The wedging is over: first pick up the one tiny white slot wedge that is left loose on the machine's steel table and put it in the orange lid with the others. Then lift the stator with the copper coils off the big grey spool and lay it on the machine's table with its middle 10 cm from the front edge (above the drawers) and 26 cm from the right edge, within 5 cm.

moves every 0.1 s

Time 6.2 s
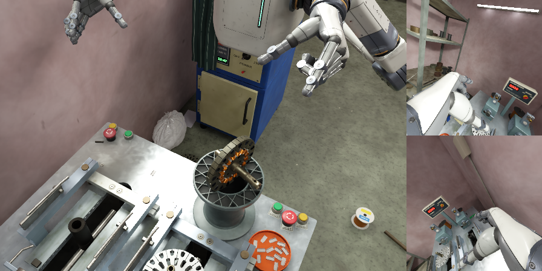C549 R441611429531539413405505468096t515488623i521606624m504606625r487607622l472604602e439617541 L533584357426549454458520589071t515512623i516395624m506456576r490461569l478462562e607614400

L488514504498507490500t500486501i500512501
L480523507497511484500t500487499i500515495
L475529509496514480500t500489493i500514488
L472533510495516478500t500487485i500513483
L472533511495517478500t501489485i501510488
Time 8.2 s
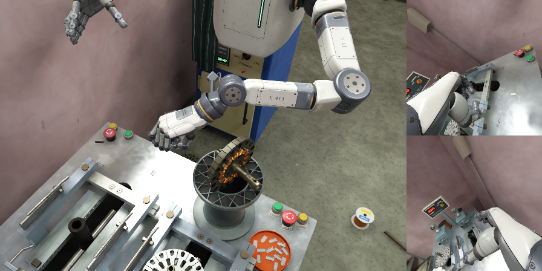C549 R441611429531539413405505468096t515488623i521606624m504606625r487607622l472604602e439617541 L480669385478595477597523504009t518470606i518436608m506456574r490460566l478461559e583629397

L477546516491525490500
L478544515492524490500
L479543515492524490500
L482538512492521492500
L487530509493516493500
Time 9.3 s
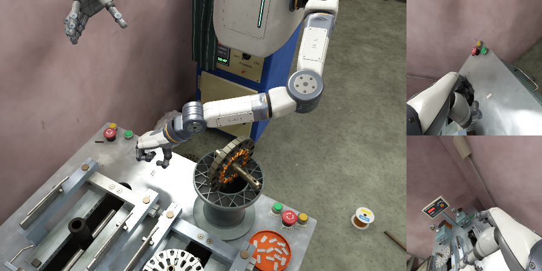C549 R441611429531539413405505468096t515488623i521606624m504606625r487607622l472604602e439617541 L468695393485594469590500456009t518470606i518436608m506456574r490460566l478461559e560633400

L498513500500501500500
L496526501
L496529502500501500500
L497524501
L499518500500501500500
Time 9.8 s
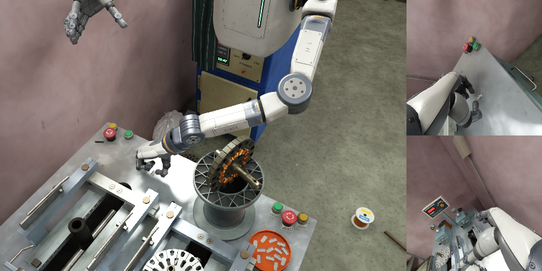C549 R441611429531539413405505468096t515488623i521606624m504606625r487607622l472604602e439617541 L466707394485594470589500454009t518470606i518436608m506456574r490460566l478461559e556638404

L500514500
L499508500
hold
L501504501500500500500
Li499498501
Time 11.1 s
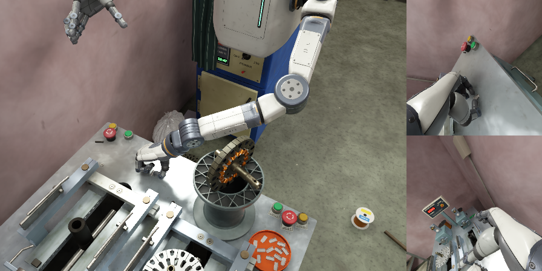C549 R441611429531539413405505468096t515488623i521606624m504606625r487607622l472604602e439617541 L465709394483594470589501454003t517466606i518441607m506456574r490460566l478461559e555640405

Lt500498500i500505501
Lt500498500i500505500
Lt500498500
Lt500501499i500501500
Lt501499498i501503498m500500498r500500499l500500499
L503503499t501498498m500500497r500500497l501500497
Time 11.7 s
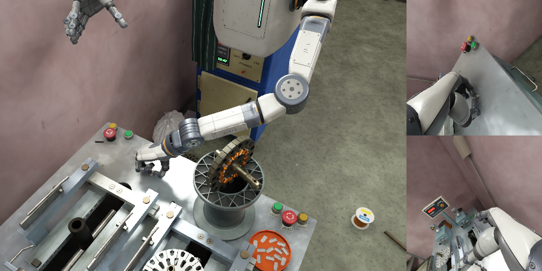C549 R441611429531539413405505468096t515488623i521606624m504606625r487607622l472604602e439617541 L465709394483594470589501454000t517465606i519445608m506456574r490460566l478461559e555640405

L503499500t501497499i501504499m500500497
L502495500i500503499m500500497r500500497l501499497
L501492500t500497499i500503499m500500497r500500497l500500498
L500490500i500502500m500500497l500500498
L500489500m500500497r500499498l500499498
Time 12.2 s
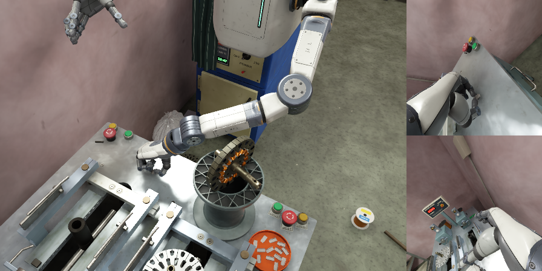C549 R441611429531539413405505468096t515488623i521606624m504606625r487607622l472604602e439617541 L466706394484594470589500454000t518465606i519446608m506456569r490460561l479461555e557638404

L500488500i500502499m500500499l500499499e502492495
L500487500t500498499e501490494
L500486500
L500491500
hold
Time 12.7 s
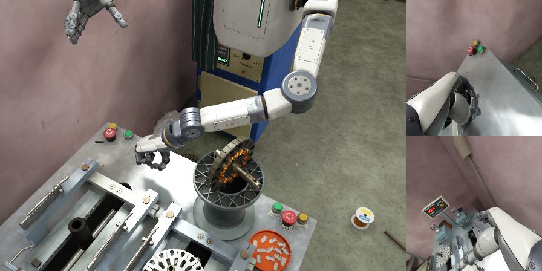C549 R441611429531539413405505468096t515488623i521606624m504606625r487607622l472604602e439617541 L466700394484594470589500454000t518465606i519445608m506456568r490459560l478460554e558634401

hold
hold
L512496507501496502500
L527493515503492503500
L540493519504489504500
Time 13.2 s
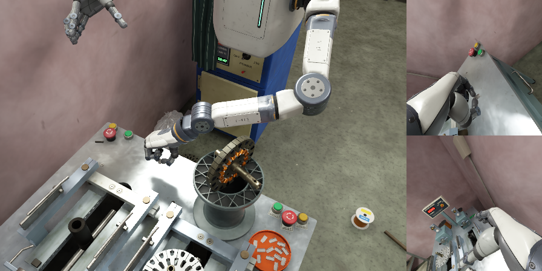C549 R441611429531539413405505468096t515488623i521606624m504606625r487607622l472604602e439617541 L474698398484594471592504461000t518465606i519445608m506456568r490459560l478460554e565634400

L546494520504487505500
L550494517504487505500t500497499i501503498
L552493513504487505500i501504498
L553492509503487504500t500496498m500500499r500499499
L554492505503486503500t500495498m500500498l500500499
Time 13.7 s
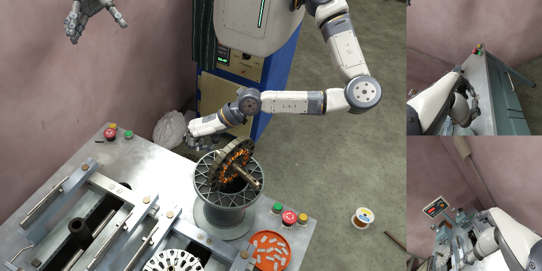C549 R441611429531539413405505468096t515488623i521606624m504606625r487607622l472604602e439617541 L501693405482594472598515485000t517465607i519446608m506456567r490459560l478460554e596639404

L554491500503486503500m500499498r499499498
L554491496503487503500m500499498l500499499
L553490490503487503500l500499499
L551490485503486503500
L550490479503486503500
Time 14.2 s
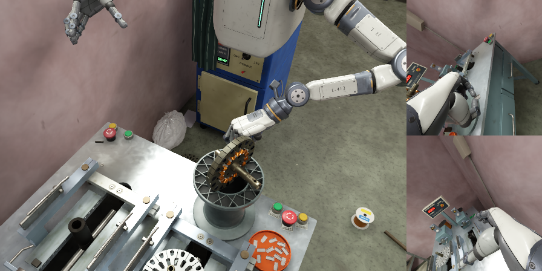C549 R441611429531539413405505468096t515488623i521606624m504606625r487607622l472604602e439617541 L530688401482595473597521511000t517465607i519446608m506455565r490458558l478459553e624627416

L547490474503486502500
L542490468503486502500
L538491462503486503500
L533494457503486504500t501497498i500503498
L528496454504485504500m500501501r500500501l501501501
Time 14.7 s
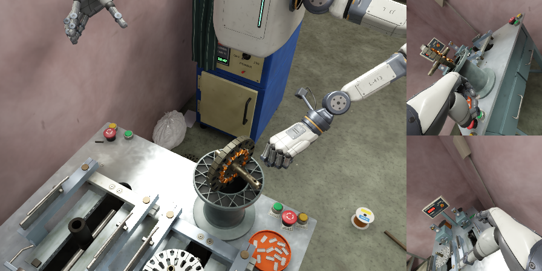C549 R441611429531539413405505468096t515488623i521606624m504606625r487607622l472604602e439617541 L549683383484595474590525535000t517465607i519446608m506455565r490458558l478459553e633609423

L520499450504485504500m500501502
L514503447503485504500m500501503r500500502l501501502
L506507447503485504500
L501511446503485505500
L495515447503485505500
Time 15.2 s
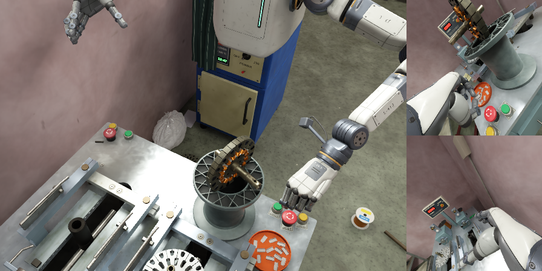C549 R441611429531539413405505468096t515488623i521606624m504606625r487607622l472604602e439617541 L555687353482595476573529562000t518465607i519446608m506457568r490458560l479460555e629617419

L490519450503485505500t500496498m500499500e472531479
L485524455503485506500t500495498i501504498m500499499r500500499l500500499
L482526460502487506500m500499498r500500498
L484526471502489505500l500499498
L487522481501492503500m500500498
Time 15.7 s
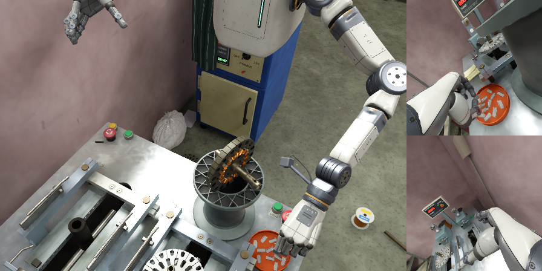C549 R441611429531539413405505468096t515488623i521606624m504606625r487607622l472604602e439617541 L548699333478595477553532579000t518465607i519446608m506455566r490458558l478459553e613633410

L493514491500495501500r500499499
hold
L500501500
Lt500497499i500503499m500500501r500501501
Lm500500502l501501501
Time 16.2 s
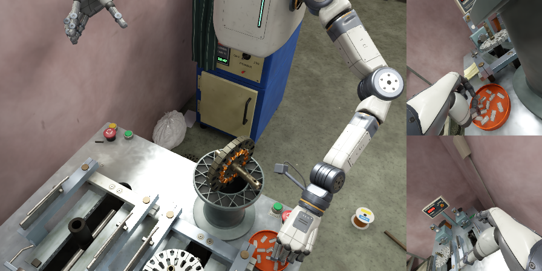C549 R441611429531539413405505468096t515488623i521606624m504606625r487607622l472604602e439617541 L546701332478595476550532580000t517465607i519446608m506456565r490458558l478459553e609637409

Lt500497498r500501502l501501502
L500502500m500500502
L500505500
L500508500
L500509500
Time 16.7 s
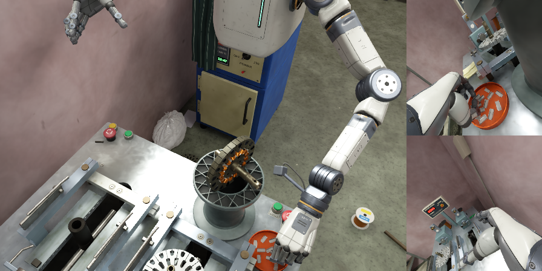C549 R441611429531539413405505468096t515488623i521606624m504606625r487607622l472604602e439617541 L546704332478595476551532580000t517465607i519446608m507456567r490459560l479460554e608638409

L501506500t500498499i500501499
Lt500500501i500501500
L500501500t500502500i500498500
Lt500505500i499495500
Li499492500m500500502r500500501l500500501
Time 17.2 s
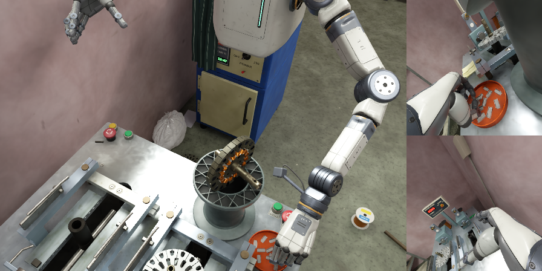C549 R441611429531539413405505468096t515488623i521606624m504606625r487607622l472604602e439617541 L546705332478595476551532580002t517467607i519444608m507456567r490459560l479460554e608638409

Lt500501500m500501503r500501503l500500502
Lm500501504r500502503l500500503
Lm500501504r500501503l500500502
L501493502500500501500i500500499m500500502r500500502l500500502
L503479503500499501500m500500502r500500502
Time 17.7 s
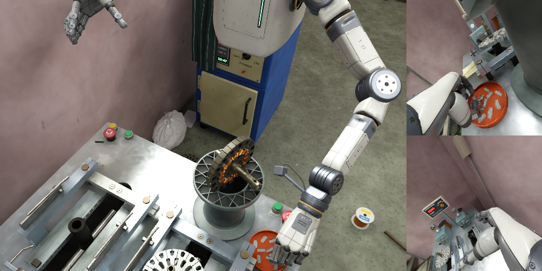C549 R441611429531539413405505468096t515488623i521606624m504606625r487607622l472604602e439617541 L547703332477594476550532580006t517468607i518438608m507457572r490460564l478460558e609638410

L507467508501495501500m500499502r500500502
L510459514501491502500l500501501
L512454518501488502500
L510452519501486502500
L507450519501485501500l501500501
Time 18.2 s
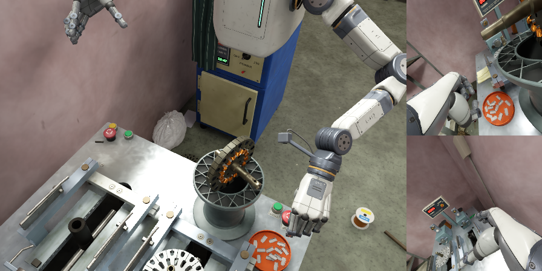C549 R441611429531539413405505468096t515488623i521606624m504606625r487607622l472604602e439617541 L552679340480594473532533589006t517468607i518438608m507456574r490460566l478461559e621633417

L503451519502484501500e511481501
L499451519503483502500e504485496
L495451518503482502500
L490453517503482502500
L486456516504483503500
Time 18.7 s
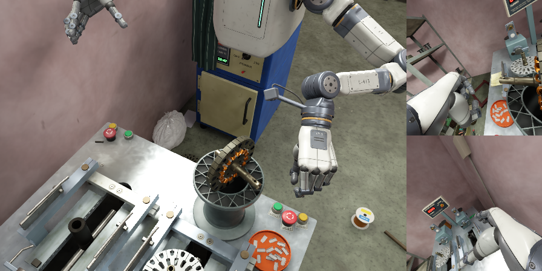C549 R441611429531539413405505468096t515488623i521606624m504606625r487607622l472604602e439617541 L550653350486595471501530596006t517468607i518438608m507456574r490460566l479461560e621628414

L482459515505483504500
L478462514505483504500
L477468512504484504500
L477474511504486504500e455494477
L477478510504488505500e470475479
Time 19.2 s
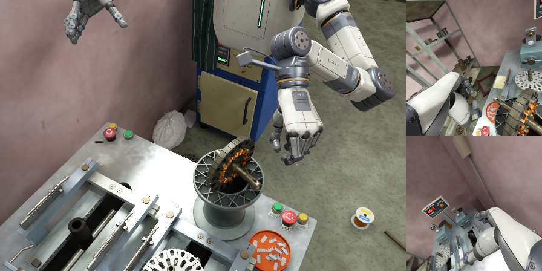C549 R441611429531539413405505468096t515488623i521606624m504606625r487607622l472604602e439617541 L539636356486595474471521593006t517468607i518438608m507456574r490460566l479461560e599631401

L478481509504489505500e485453480
L481484508503489505500e491444484
L482485508503488506500e489447489
L479486510504487508500e484452494
L477487511504486509500e479455497
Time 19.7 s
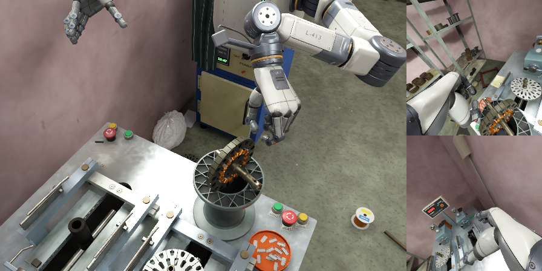C549 R441611429531539413405505468096t515488623i521606624m504606625r487607622l472604602e439617541 L528627361481595476449511585006t517468607i518438608m507456574r490460566l479461560e591606394

L477490510504485509500e477463499
L481495509503486508500e479477500
L486497507502489507500e484487500
L491501505502492505500e490494500
L496502502501496503500e495498500
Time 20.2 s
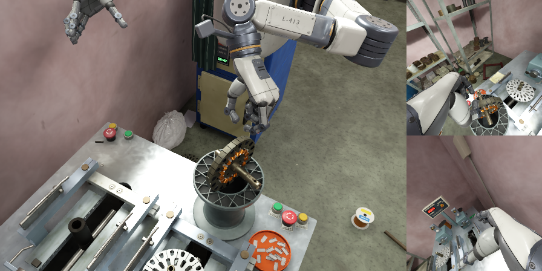C549 R441611429531539413405505468096t515488623i521606624m504606625r487607622l472604602e439617541 L519626365475593475431501573006t517468607i518438608m507456574r490460566l479461560e581594393

L498500501e499500500
L500500500
hold
Li500500501
Lt501504505i499495507m499500504r500500501
Lt500516514i498482516m499497522r500501515l501502506
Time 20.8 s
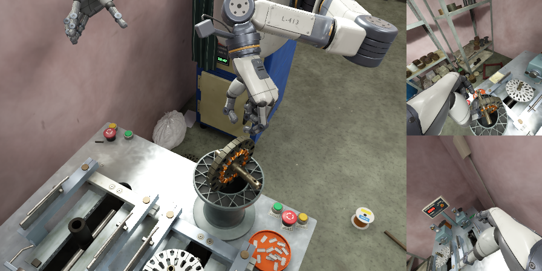C549 R441611429531539413405505468096t515488623i521606624m504606625r487607622l472604602e439617541 L519625365474593475431500573010t518470610i517434613m506456577r490460567l479461560e581594393

Lt501531517i501467516m497474544r498490540l500499528
Lt498535511i503465508m497451544r496455553l496474546
Lt499528502i505477500m499442526r496440539l492439536
Lt497515498i503490498m501468507r499447515l493439514
Lm501482500r501473500l497466498
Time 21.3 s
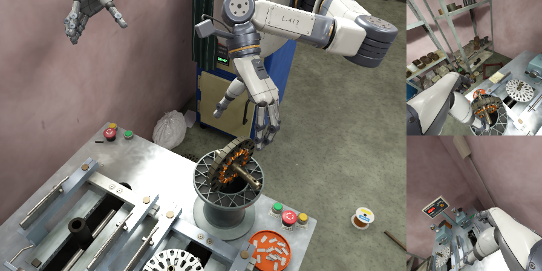C549 R441611429531539413405505468096t515488623i521606624m504606625r487607622l472604602e439617541 L519626365474593475431500573096t516511623i520396625m504400625r487401624l472404606e581594393

Lr501488498l500488495
Ll500494497
hold
hold
hold
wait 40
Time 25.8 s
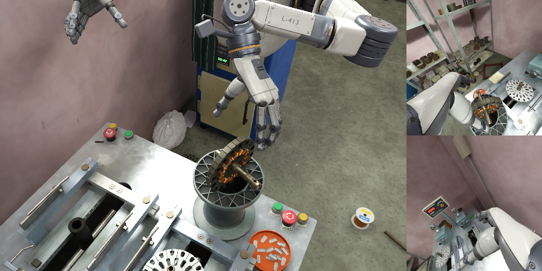C549 R441611429531539413405505468096t515488623i521606624m504606625r487607622l472604602e439617541 L519626365474593475431500573096t515512623i521394624m504394625r487394622l472396602e581594393

L499506500t500489502i500505501m500506500r500506500l500504502e501496501
L499512499t500482502i500512501m500512500r500512500l500509505e502495501
L499514498i500514501m500512500l500510505e502497501
L499514498t500488500i500512500m500512500r500511500l500511504e501500500
L499513499t500489500i500512500m500512500r500511500l500511503e500500500
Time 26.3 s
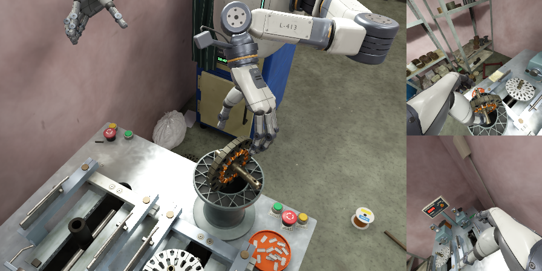C549 R441611429531539413405505468096t515488623i521606624m504606625r487607622l472604602e439617541 L519631365474593475431500573071t515494625i521409625m504407625r487406622l472407608e581592394

L499512499t500487500i500511500m500512500r500511500l500511501
L499512499i501512500m500512500r500511500l500511500
L499512499t500497500i501505500m500507500r500511500l500504500
L499512499t500498500i500505500m500505500r500505500l500504500
L499512499t500498500m500501500r500504500
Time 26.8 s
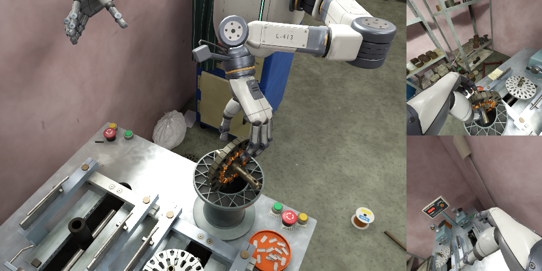C549 R441611429531539413405505468096t515488623i521606624m504606625r487607622l472604602e439617541 L518638364474593475431500573045t515483625i521423626m504423625r487423622l472421609e581595393

L499512499t501485497i499509499m500504499
L499512499t501495499i500504499m500503499e499501500
L499512499t500502500i500499500m500502500e497501500
L499510499t500508501
L499507499t500505501
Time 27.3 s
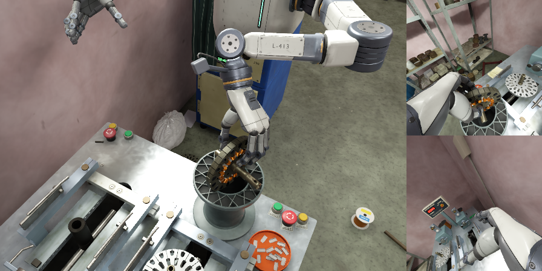C549 R441611429531539413405505468096t515488623i521606624m504606625r487607622l472604602e439617541 L518644364474593475431500573038t515479624i521426625m504426625r487425622l472423609e580597393

hold
L500500500
Lt500494500i500505500m500505500r500506500l500505500
hold
Li500505500m500505500r500506500l500505500
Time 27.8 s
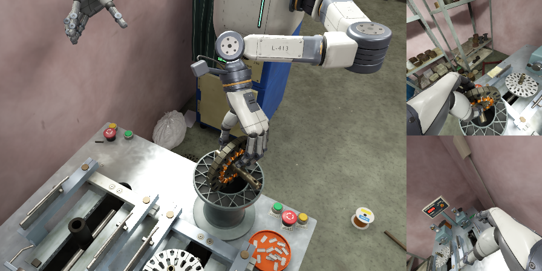C549 R441611429531539413405505468096t515488623i521606624m504606625r487607622l472604602e439617541 L518645363474593475431500573031t515476624i521430625m504430625r487430622l472427609e580597393

Lt500497500i500502500m500501500l500503500
Lt501486497i500507499m500503499
Lt500496499i500503500m500502500
Lt501489497i500506499m500504499r500505500l501506500
Lt502477492i500513496m500507498
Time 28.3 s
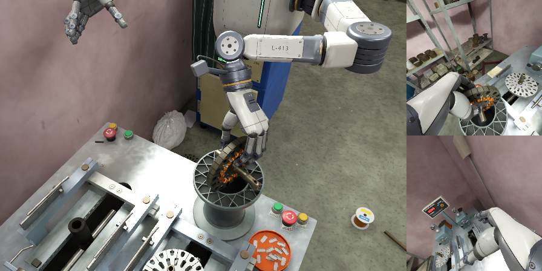C549 R441611429531539413405505468096t515488623i521606624m504606625r487607622l472604602e439617541 L518645363474593475431500573022t516471624i521434625m504433625r487434622l472433609e580597393

Lt504465484i499519493m500510496
L500497500r501507497
L500495500t504466484i499520493m500511496r501508497l500502500
L500492500
L501489501r501507498
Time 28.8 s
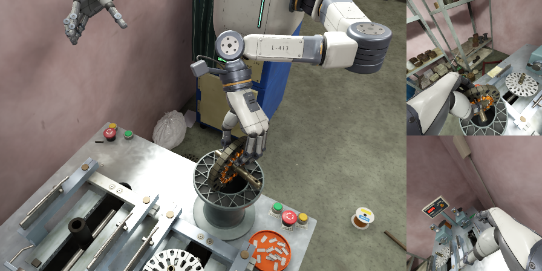C549 R441612428531539413405505468096t515488623i521606624m504606625r487607622l472604602e439617541 L518644363474594476431500573020t516469623i520434625m503435625r487436622l473437609e580597393

L500486501
L500486501
L500487501
hold
hold
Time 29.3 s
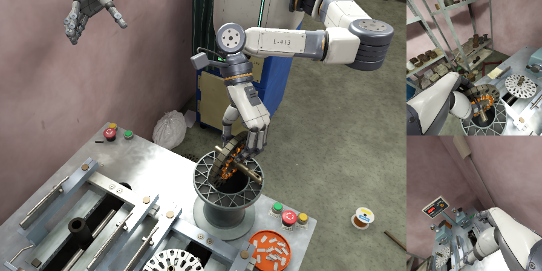C549 R441611428531539413405505468096t515488623i521606624m504606625r487607622l472604602e439617541 L518640363474593475431500573020t517469623i519434625m503435625r488436622l473437609e580595393

Lt502466484i501522492
L501495501
L501491501
L501486501
L500481501
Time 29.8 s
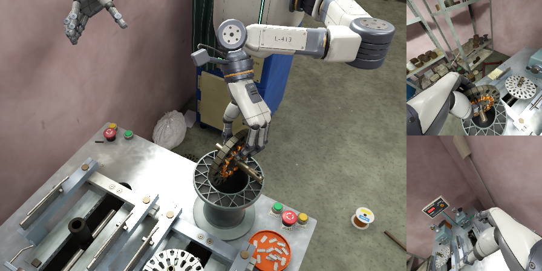C549 R441611428531539413405505468096t515488623i521606624m504606625r487607622l472604602e439617541 L518638363474593475431500573020t516469624i522434625m503435625r488436622l473437609e580594393

L498479503e498485503
L491479509499503500500e493481504
L481482517497507499500e487478505
L472487523496511498500e479479506
L466491527495513498500e474485506
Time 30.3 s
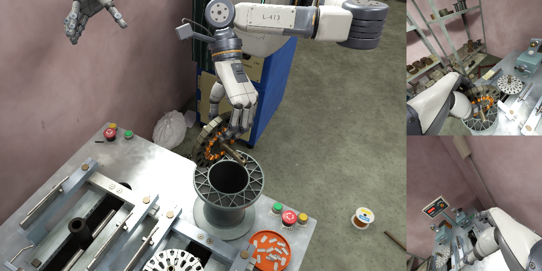C549 R441611428531539413405505468096t515488623i521606624m504606625r487607622l472604602e439617541 L508631370473593474440505580020t516469624i522434625m503435625r488436622l473437609e575586395

L465496528494514498500e472493505
L465501528494514498500e470497505
L467509526494514498500e471501505
L469516526493515498500e472505505
L473523523492515498500t501466484m501510496e474509505
